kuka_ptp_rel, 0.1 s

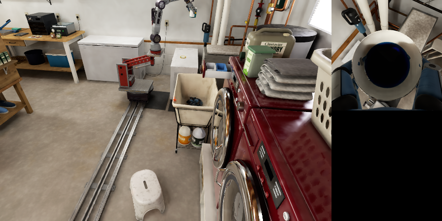R joints -34 5 77 0 61 90, 789 337 1364, 50 34 -80, 56 -83 0, 88, tips 19 -52 147, 18 52 147, -18 51 147, -18 -50 146. Torso joints 374. Base. Camera 884 -2766 1785, -12 81 -58, 99 16 1

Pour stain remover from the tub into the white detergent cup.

GRIP(72.9)
SET_base({forward 1.3, left -20.5, turn_left -0.32})
